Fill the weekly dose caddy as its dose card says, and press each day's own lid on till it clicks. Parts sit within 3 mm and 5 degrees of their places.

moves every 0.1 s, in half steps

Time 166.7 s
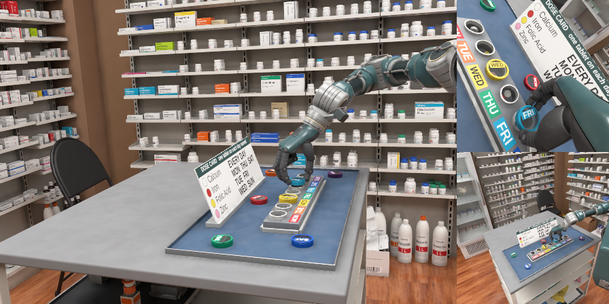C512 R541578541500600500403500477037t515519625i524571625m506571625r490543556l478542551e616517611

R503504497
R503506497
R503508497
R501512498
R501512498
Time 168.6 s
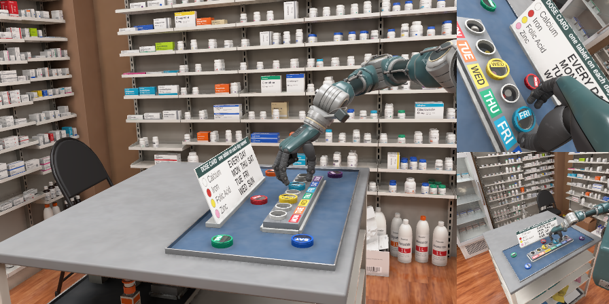C512 R541578541500600500403500477051t515513625i524579625m506579625r490542557l478541551e617516611

R539484546r500499504
R551492560r500499507
R559498572i499501500r500499505l501499503e592412497
R562502577500502500500r500499504
R564504578l501499502
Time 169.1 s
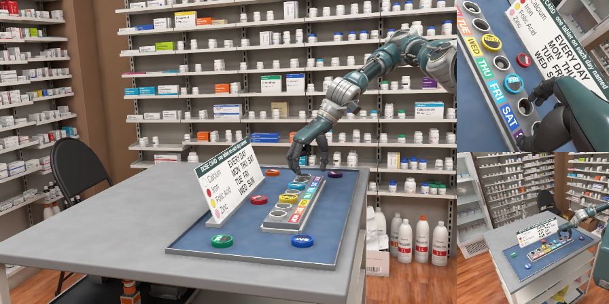C512 R553576558499600500402499478058t515510625i524583625m506583625r490540565l479539557e637497612

R564506578501502498500r500500501l500500502
R564508578501502498500
R562508577500502500500
R561512573500502500500
R555514566
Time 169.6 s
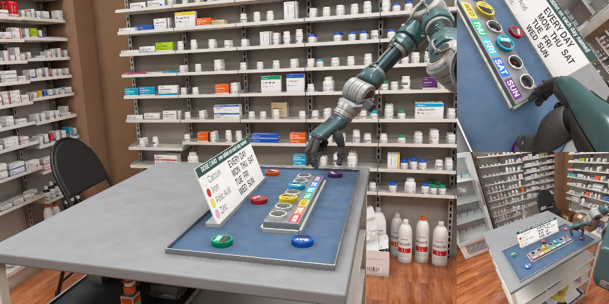C512 R569578578499600500402499480058t515510625i523583625m506583625r490540566l478539559e652476604

R543518551
R528520535
R515514518
hold
hold
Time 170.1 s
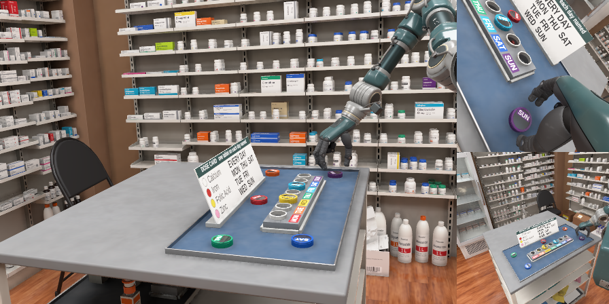C512 R576582587500600500402500480058t515510625i523583625m506583625r490540566l478539559e650470601

hold
hold
R499502496
R498502495
hold
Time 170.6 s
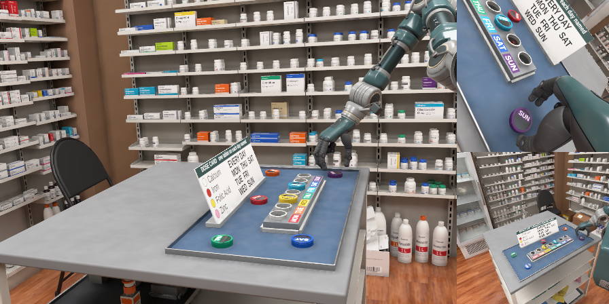C512 R575582587500600500402500480058t515510625i523583625m506583625r490540566l478539559e651470601

hold
hold
R501516496
R501530496500502500500
R501534498
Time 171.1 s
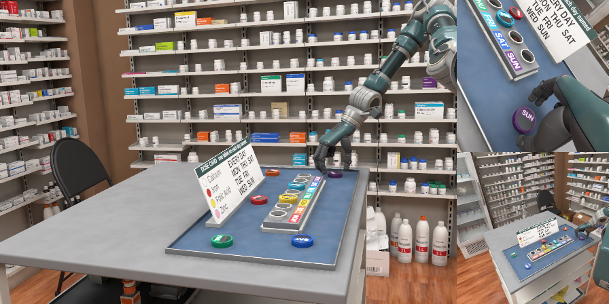C512 R575586587500600500402500481058t515510625i523583625m506583625r490540566l478539559e653476603

R503528499
R501516496
hold
hold
R501502496t500503500i501497500m500497500
R501500496t500505500i501495500m500495500
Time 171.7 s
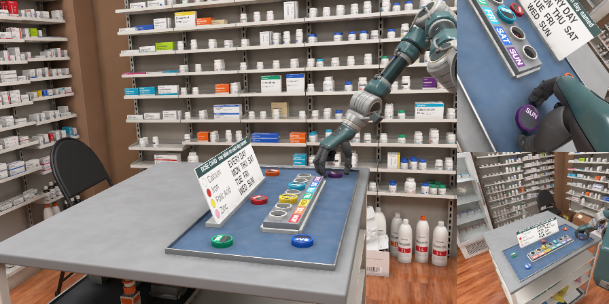C512 R575588587499600499402499481057t515511625i523583625m506582625r490540566l478539559e655481605

hold
Rt500504500i500495500m500495500
R501500498t500504500i500495500m500495500
Rt500504500i500495500m500495500
Rt500504500i500495500m500495500
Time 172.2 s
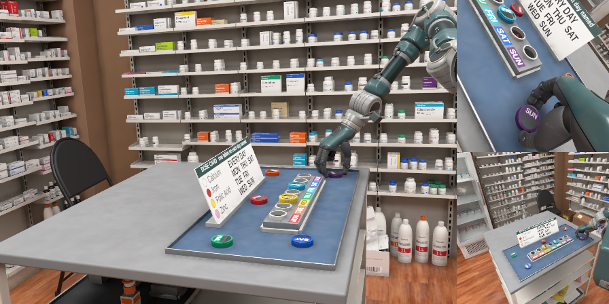C512 R575588587500600500402499481043t515517625i524577625m506574625r490540566l478539559e655480605

Rt500504500i500495500m500495500
Rt500500499i500495500m501500500
Ri500494500m500501500
Ri500494500
Rt500506499i499498499m500496499
